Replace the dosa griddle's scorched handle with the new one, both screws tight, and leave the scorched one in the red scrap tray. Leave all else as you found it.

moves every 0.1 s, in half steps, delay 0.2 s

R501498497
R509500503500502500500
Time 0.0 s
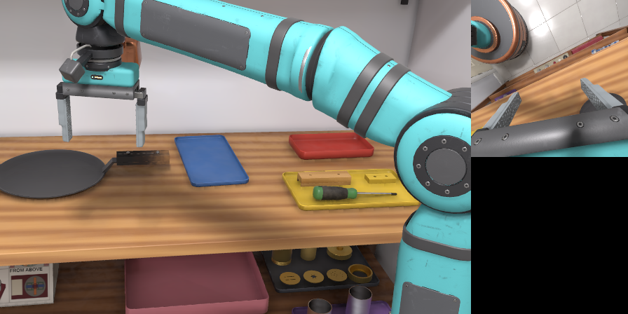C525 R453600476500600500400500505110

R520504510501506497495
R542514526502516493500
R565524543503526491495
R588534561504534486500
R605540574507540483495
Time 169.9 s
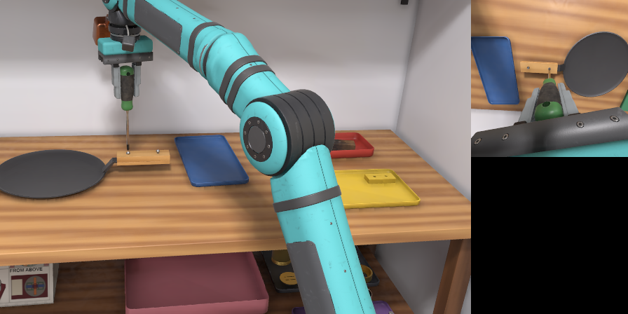C525 R445613571500600501430501429032

R503496497500356500500
R501496497500356500500
R501496497500356500500
R501496497500354500500
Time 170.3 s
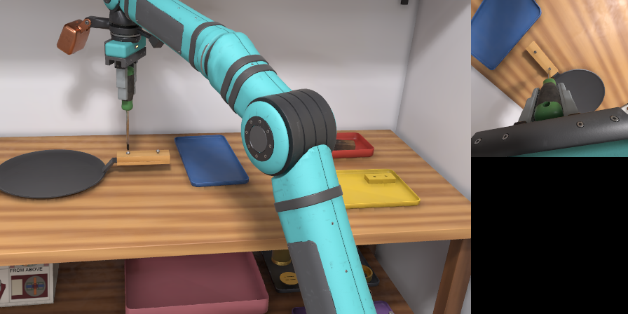C525 R445613571499600501494501400032

R503500497500354500500
R503502497499354498500
R503508497499384498500
R502512499499428498500
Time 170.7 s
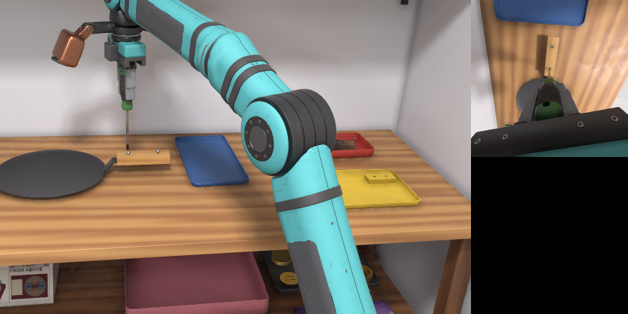C525 R445613571499600500569501427032

R502510499500496500500
R501506497500562500500
R501502497500610500500
R501502497500636500500
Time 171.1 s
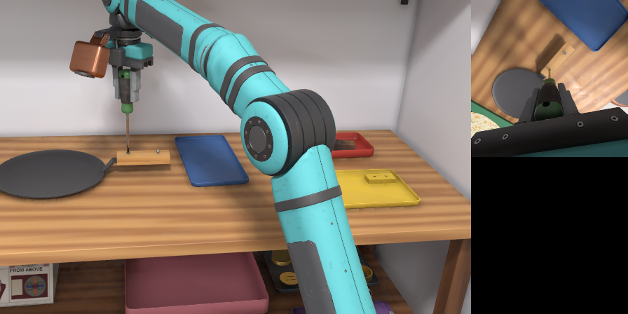C525 R445615571499600499589500454032

R502502499498644501500
R502502499500648500500
R502502499500650500500
R501502497500650500500
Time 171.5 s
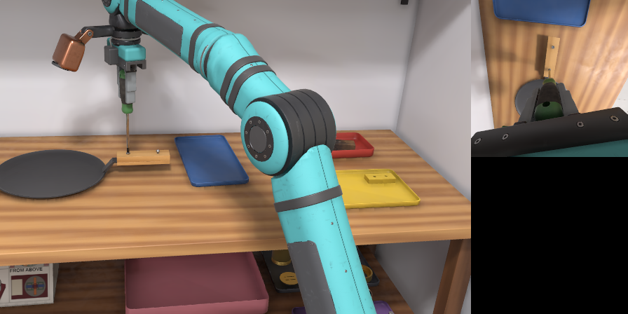C525 R445615571499600500536500407032

R501502497500650500500
R501502497500650500500
R501502497500652500500
R501502497500652500500
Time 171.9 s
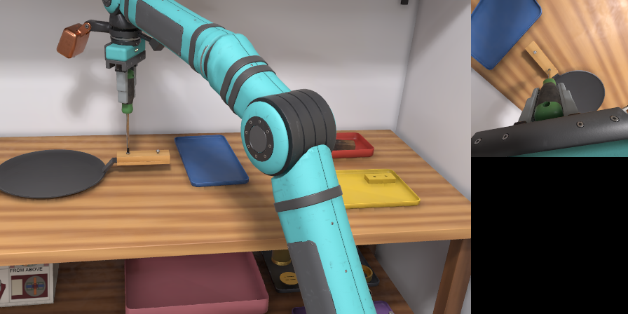C525 R445615571499600500448500415032

R501502497500624500500
R501502497500580500500
hold
hold
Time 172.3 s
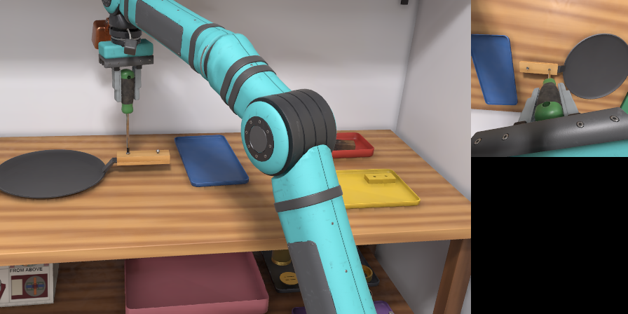C525 R445615571500600501407500463032

hold
R502502499500508500500
hold
R502502499500512500500
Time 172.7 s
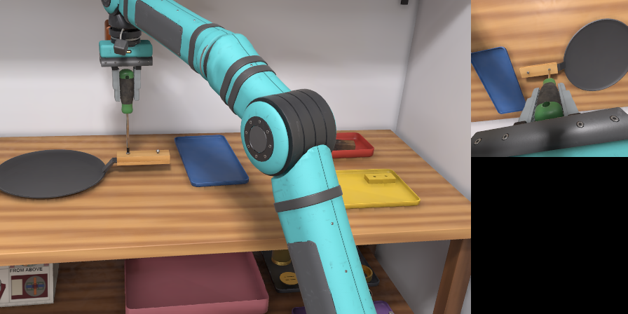C525 R445615571500600501404500471032

R501502497500528500500
R501502497500546500500
R501502497500560500500
R503502497500562500500
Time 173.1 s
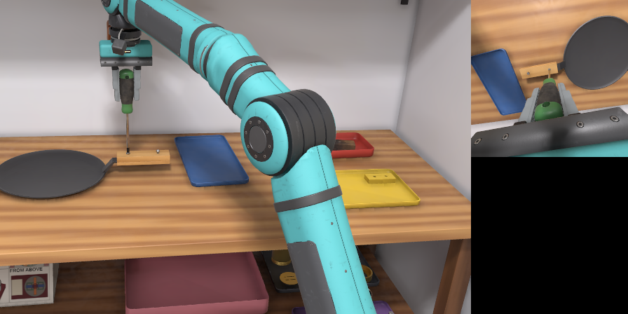C525 R445615571500600501402500481032

R501502497500546500500
R502502499
R502502499503516501500
R502502499503510501500
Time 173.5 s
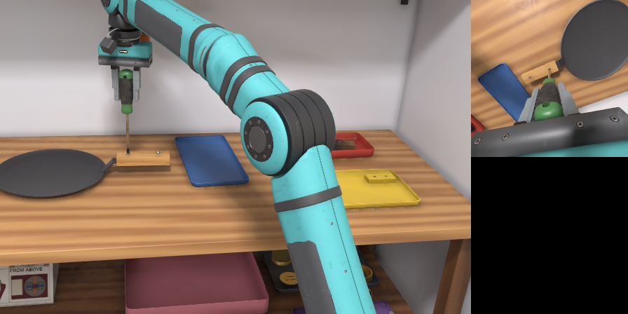C525 R445615571501600500400501505032

hold
hold
R500500500501500502500
R500500500501488502500
R502490499503484501500
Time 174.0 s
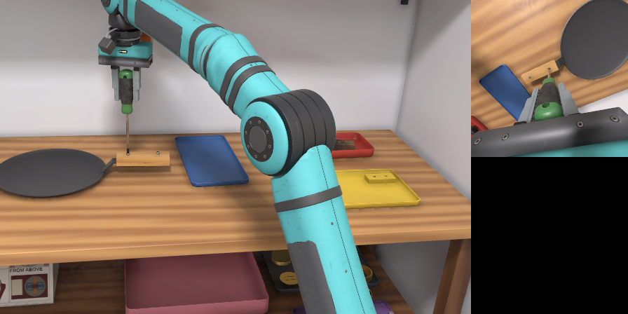C525 R445615571500600500400500506032

R502478499503486501500
R506472498503470501500
R512474498503438501500
R518484498500404500500
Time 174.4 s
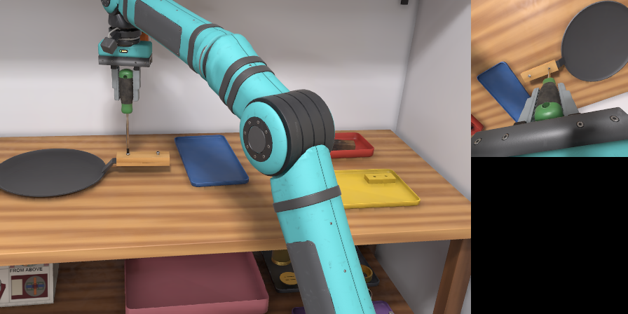C525 R445614571500600500400500498032

R522492501499382498500
R523494501499370498500
R525494500498364501500
R525494500498362501500
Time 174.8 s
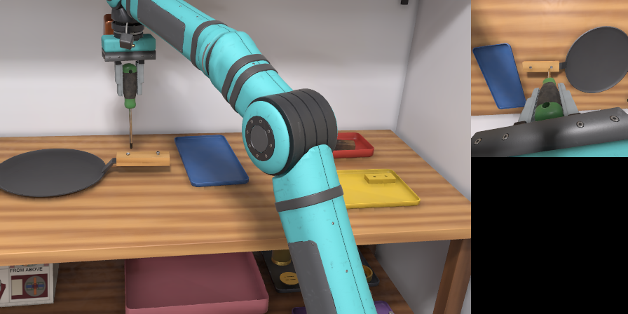C525 R448611572500600501414501449032

R527494499498360501500
R525496500500360500500
R527496499500360500500
R527496499498360501500
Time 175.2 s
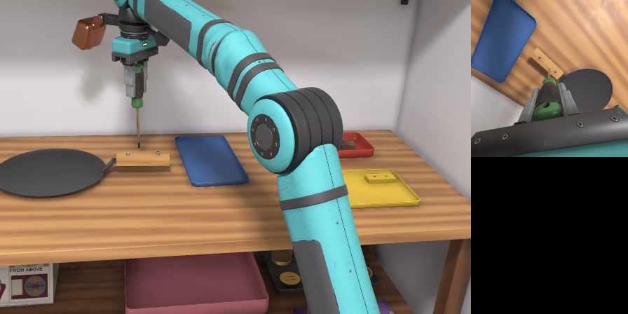C525 R451611572500600500475500403032

R527496499498362501500
R527496499498362501500
R527496499500360500500
R529496499500360500500
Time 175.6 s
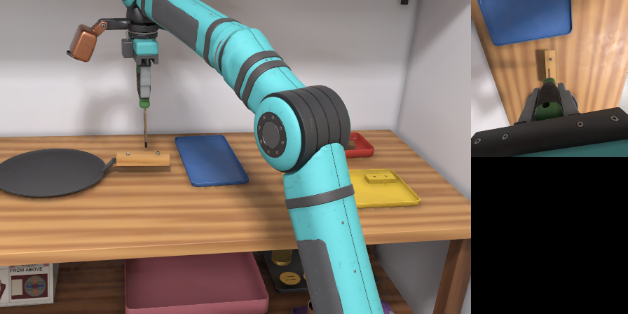C525 R456611572500600500550500414032

R530496501500360500500
R530494501500362500500
R526494502500374500500
R522496501500400500500
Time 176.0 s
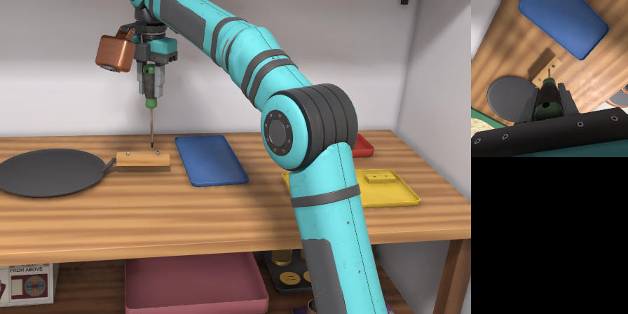C525 R460611572499600499599500484032

R515496499500432500500
hold
R504496499500484500500
hold
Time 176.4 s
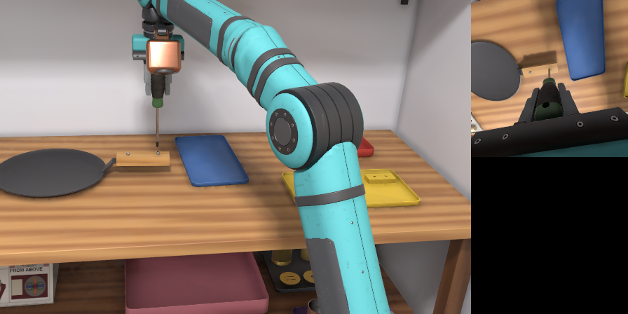C525 R463611573500600499596501528032

hold
R503496497500498500500
hold
hold
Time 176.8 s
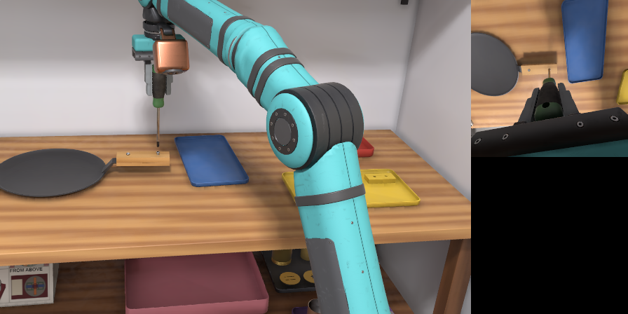C525 R463611573500600499595501532032

R502498493497500499500
R501500491497498499500
R501504489497498499500
R501510491
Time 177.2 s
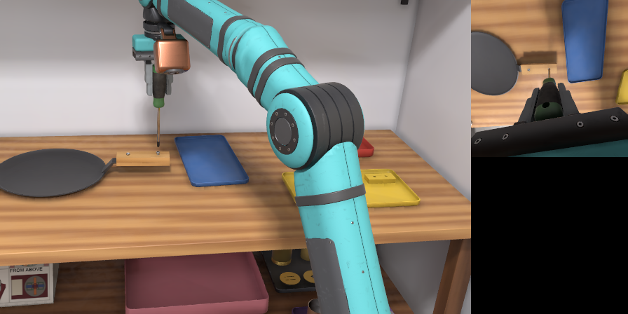C525 R463611573500600498595500532032

R502514493
R501514497498508501500
R501510497500546500500
R501504497500588500500
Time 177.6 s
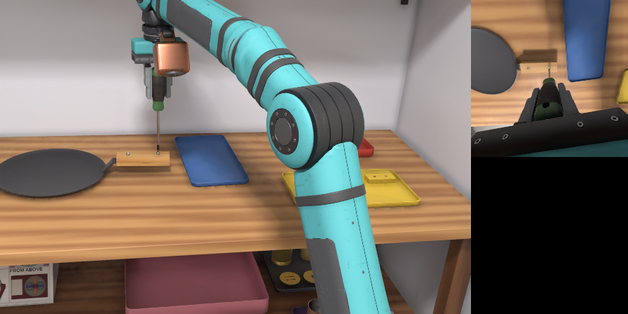C525 R463613572501600497594500533032

R501502497498622501500
R499502498498636501500
R499502498498642501500
R499504498498644501500
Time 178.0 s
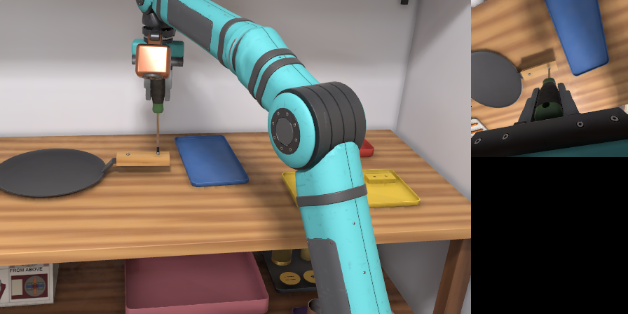C525 R463614572499600498599501486032

R501504497500646500500
R502504499498646501500
R502504499498646501500
R502504499500644500500
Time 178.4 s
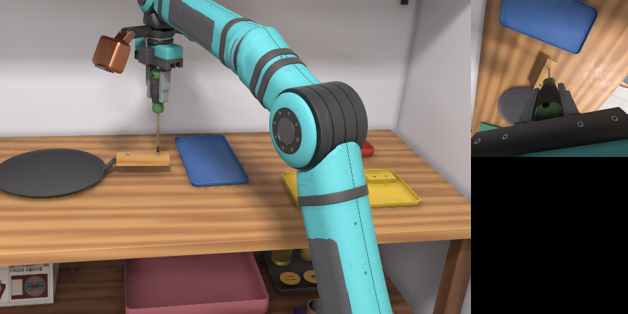C525 R463614572497600499559501419032

R501504497500644500500
R501504497500646500500
R502504499500646500500
R502504499500646500500
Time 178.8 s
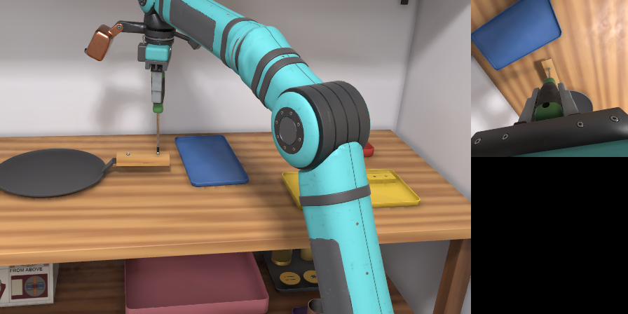C525 R462614572497600501482501402032

R504504499500644500500
R503504497500644500500
R503504497500646500500
R503504497500646500500
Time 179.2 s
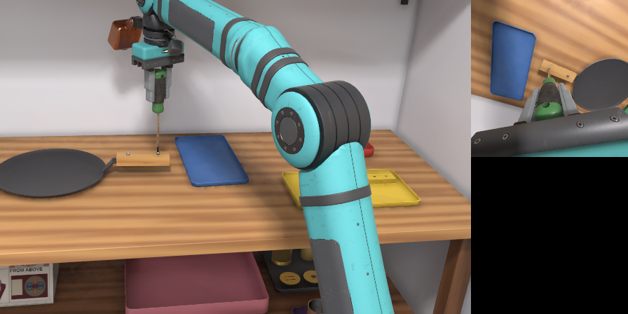C525 R463614572499600503411500454032

R504504499498646501500
R504504499498646501500
R504504499498646501500
R503504497500646500500
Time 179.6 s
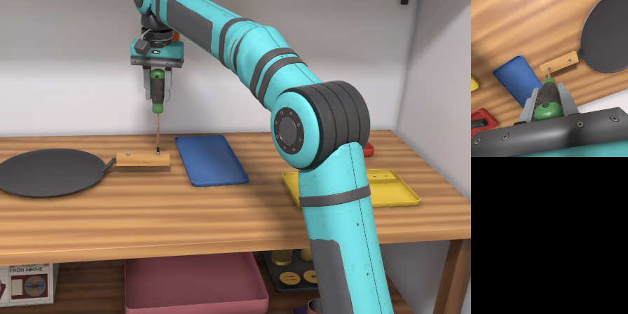C525 R463614572501600503403500523032

R503504497500644500500
R503504497498644501500
R503504497498646501500
R501504497498646501500
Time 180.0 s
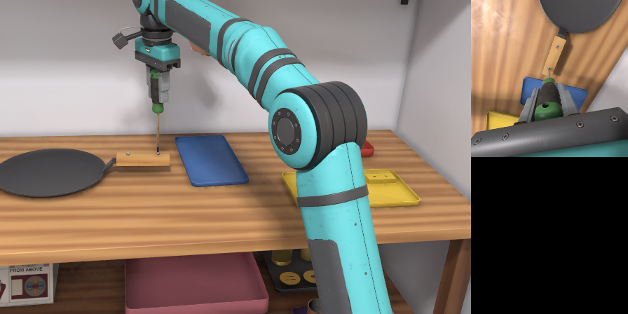C525 R463614572503600502458499591032

R501504496498646501500
R501504497498646501500
R501498497498624501500
R501484497498582501500
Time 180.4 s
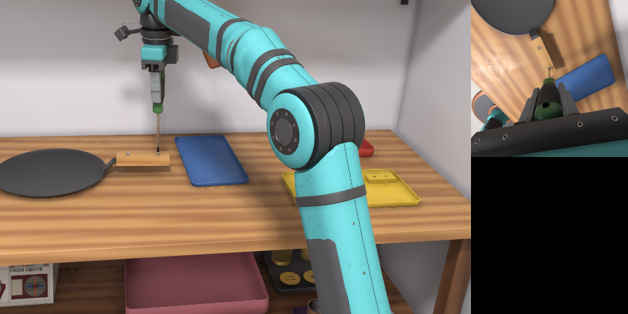C525 R463614572503600500528500596032

R503478497498520501500
R503480497500452500500
R504490499500400500500
R502496499500372500500
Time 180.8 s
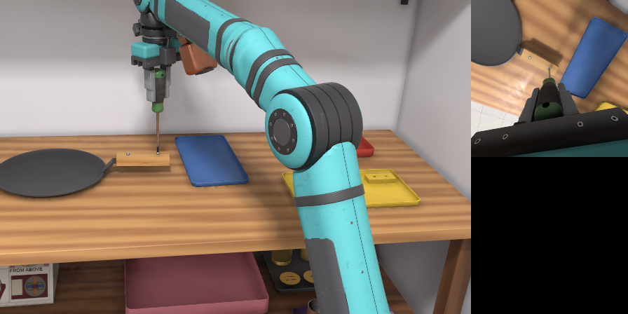C525 R463612572502600498563500578032

R502498499500360500500
R502496499502356499500
R502496499503356501500
R502496499503356501500
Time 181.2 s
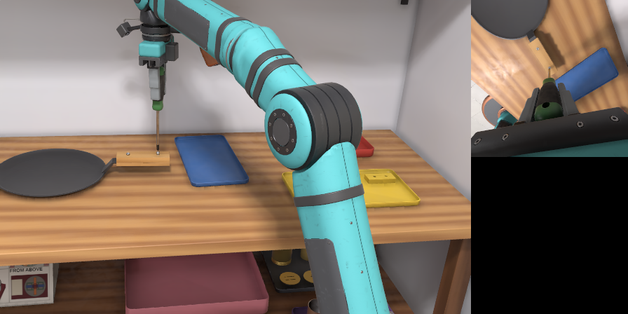C525 R463612572503600499498501600032

R502496499501356502500
R501496497500354500500
R499496498500354500500
R499496498503354501500
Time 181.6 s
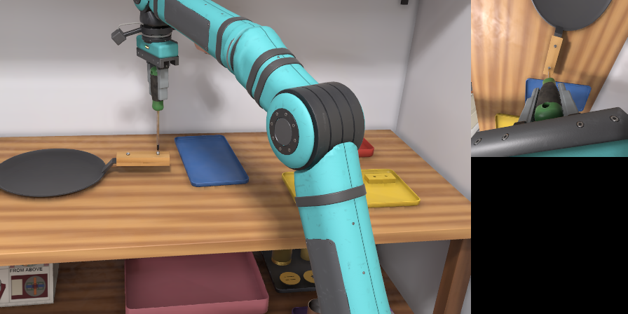C525 R463612572502600502420501560032

R499496498501356502500
R501496497501356502500
R501496497501354502500
R501496496501354502500
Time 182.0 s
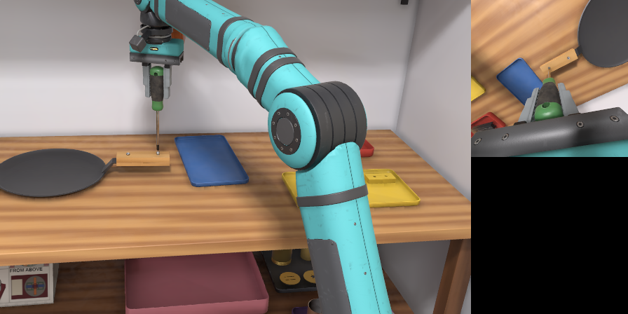C525 R463612572500600503400501493032

R501494496501354502500
R501496496500356500500
R501496497500356500500
R503496497500354500500
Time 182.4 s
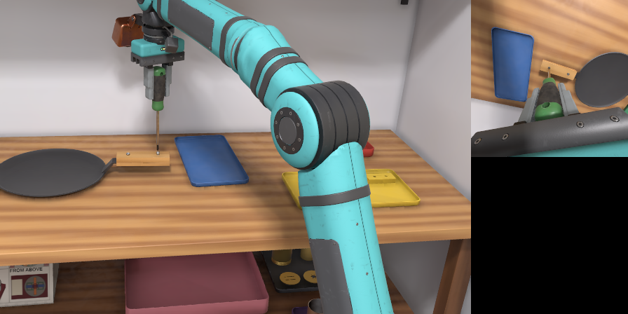C525 R462612572498600502445500416032

R503496495500354500500
R503496495500354500500
R503498495500354500500
R503502497500354500500
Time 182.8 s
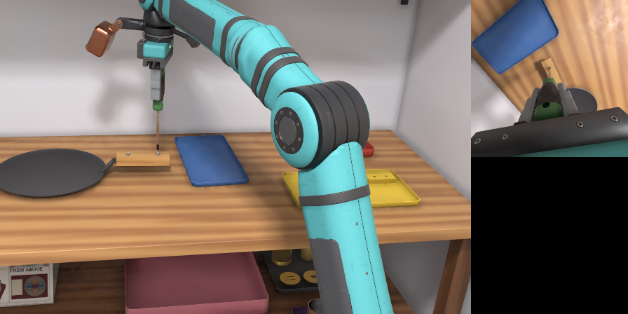C525 R462612572497600500514501401032

R503504497500368500500
R503502497500410500500
R501500497499452498500
hold
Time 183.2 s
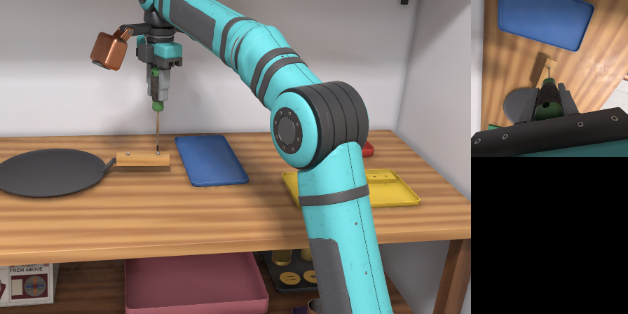C525 R463613572497600498579501439032

R501496497
hold
hold
R504502499
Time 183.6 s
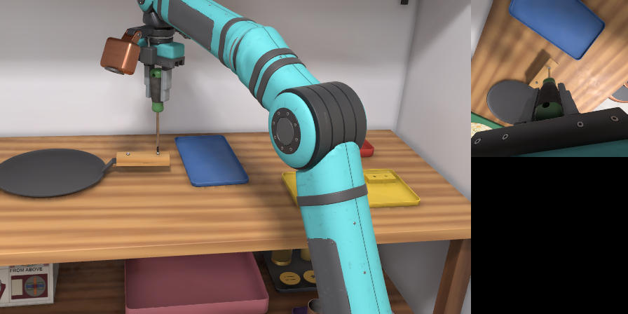C525 R463613572498600498587500450032

R504508499499508503500
R502508499499546503500
R501502497498588501500
R499502498500622500500
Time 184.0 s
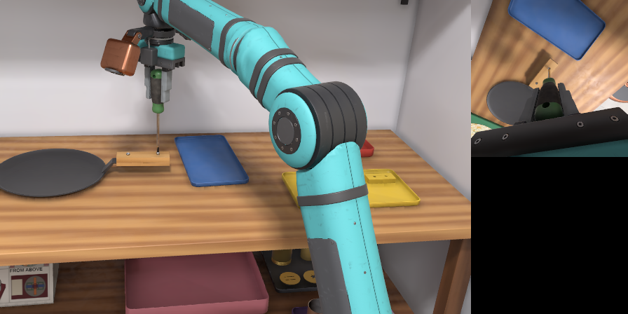C525 R463614572497600498583501445032

R499502498500638500500
R502502499500644500500
R502502499498646501500
R502502499498646501500
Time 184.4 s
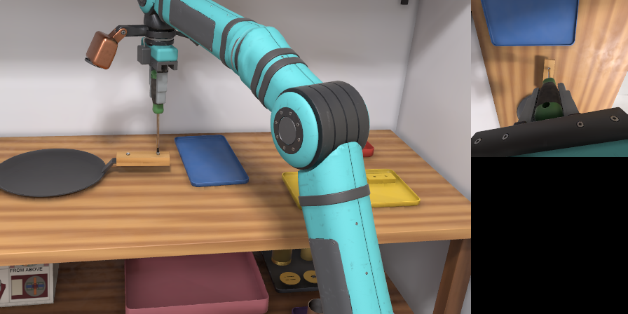C525 R463614572497600500527501404032

R502502499500646500500
R502502499500646500500
R502502499500648500500
R504502499500648500500
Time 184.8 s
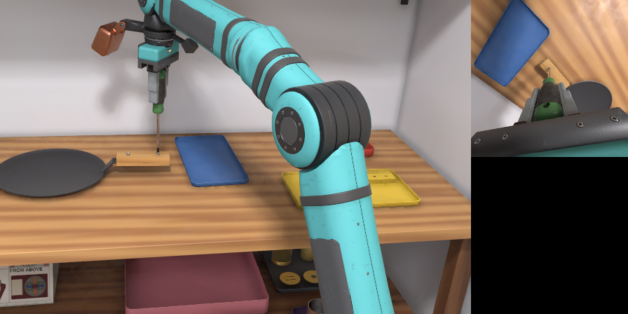C525 R463614572497600502440500420032

R503502497500648500500
R503502497500646500500
R503502497500646500500
R504502499498646501500
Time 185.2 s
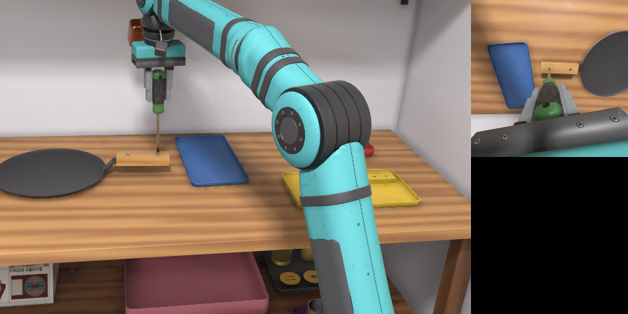C525 R463614572499600503402500479032

R504502499498646501500
R504502499497646499500
R501502497497646499500
R501502497499648498500
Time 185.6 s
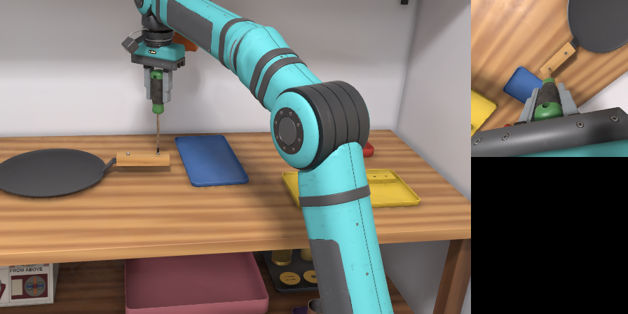C525 R463614572501600503418499557032

R503502497500648500500
R503502497498648501500
R503502497498646501500
R501502497498646501500
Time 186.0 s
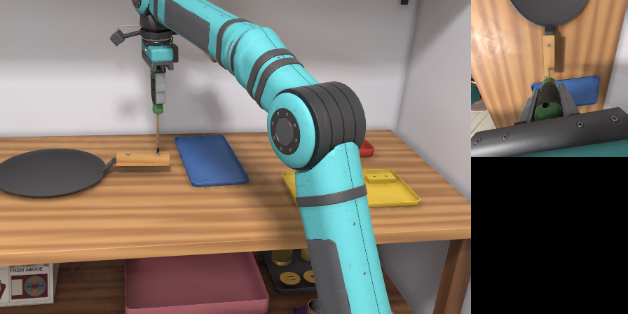C525 R463614572503600501485500599032

R501500497498644501500
R501492497498610501500
R503480497
R503478497500492500500
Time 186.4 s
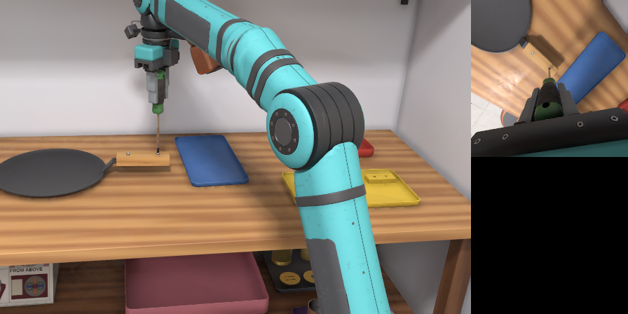C525 R463614572502600498558500581032

R503484497500428500500
R502492499500384500500
R502498499500366500500
R502498499502358499500
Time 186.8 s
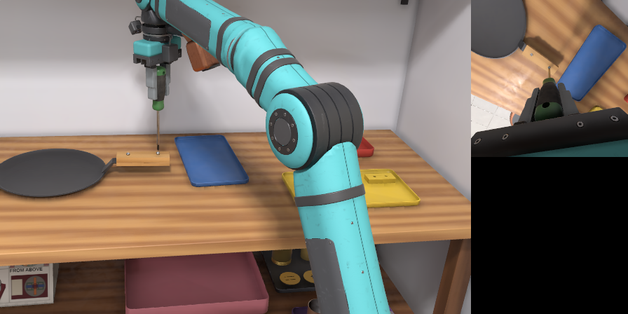C525 R463612572502600498539501592032

R502496499503356501500
R502496499503356501500
R500496500503356501500
R500496500502356499500
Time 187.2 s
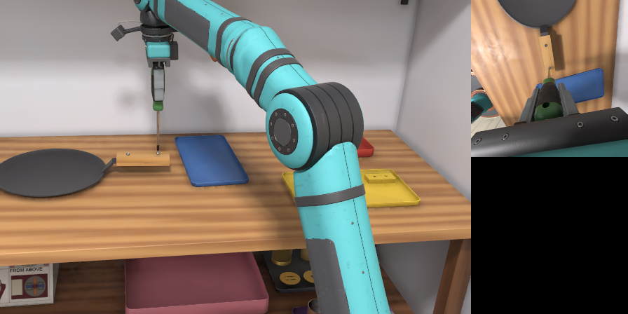C525 R463612572503600501452501588032

R501496497502354499500
R501496497500354500500
R501496497501354502500
R501496497501354502500
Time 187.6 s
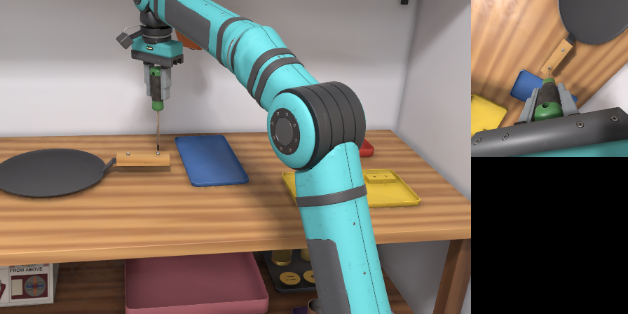C525 R463612572502600503403501525032

R501496497501356502500
R501494497501356502500
R501496497501356502500
R501496496501354502500
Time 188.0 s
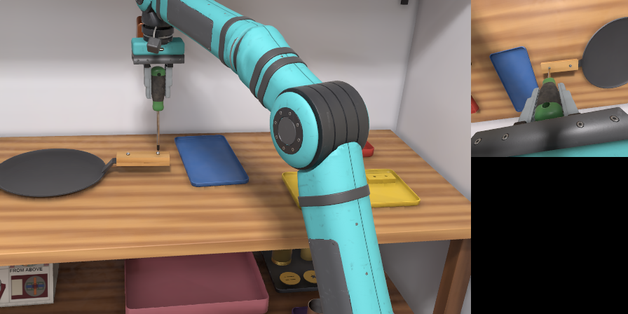C525 R463612572499600503410500456032

R501496496500354500500
R501496496500354500500
R501496497500354500500
R503496497500354500500
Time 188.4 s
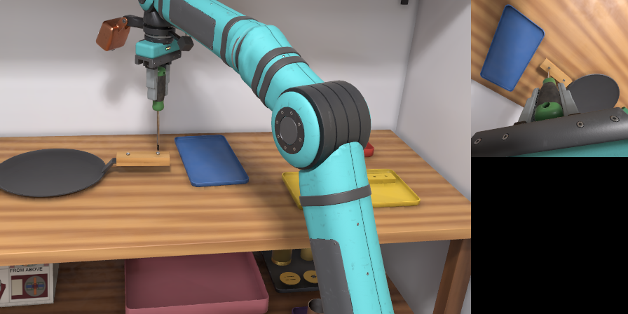C525 R463612572497600501471501404032

R503496495500354500500
R503498495500356500500
R503502495500356500500
R503508497500384500500
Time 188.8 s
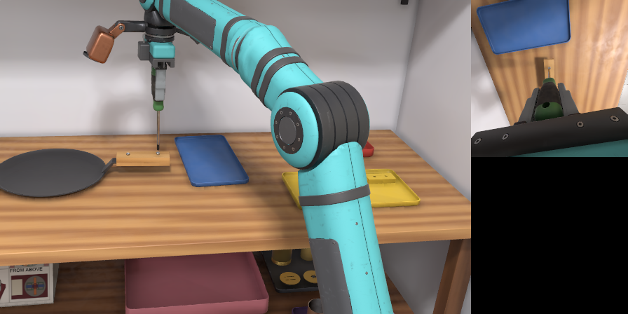C525 R463612572497600499550501414032

R503512497500428500500
R501510497500494500500
R502506499498560501500
R500502500498608501500
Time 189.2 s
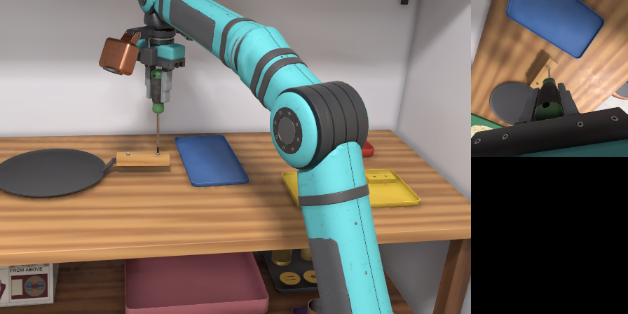C525 R463614572497600498582501443032

R500502500498634501500
R500502500500644500500
R501502497500646500500
R502502499500646500500
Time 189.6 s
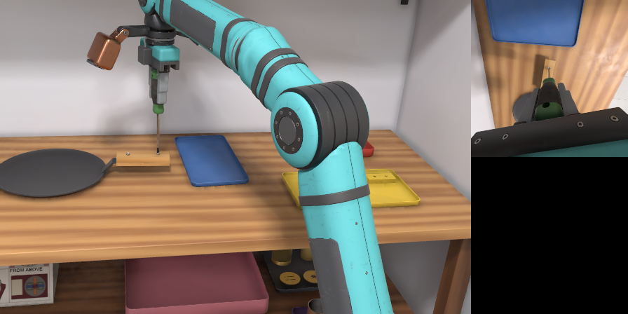C525 R463614572497600500525500403032

R502502499500646500500
R502502499500648500500
R502502499500648500500
R504502499500648500500
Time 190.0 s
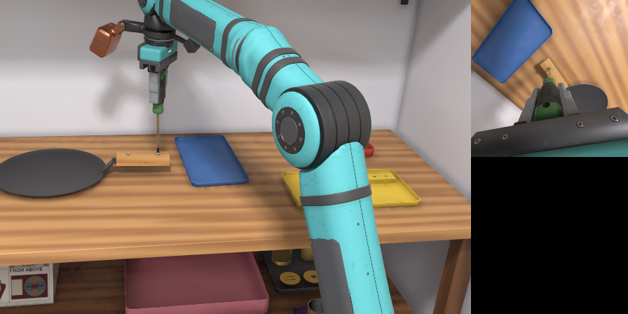C525 R463614572497600502447500415032

R504502499500648500500
R503502497500648500500
R503502497500648500500
R503502497500646500500
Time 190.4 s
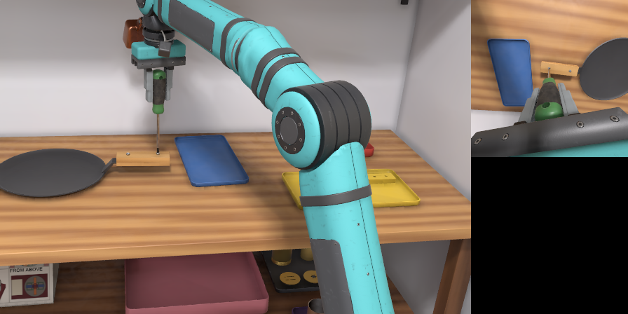C525 R463614572499600503404500471032

R504502499498646501500
R504502499498648501500
R503502497498648501500
R503502497497648499500
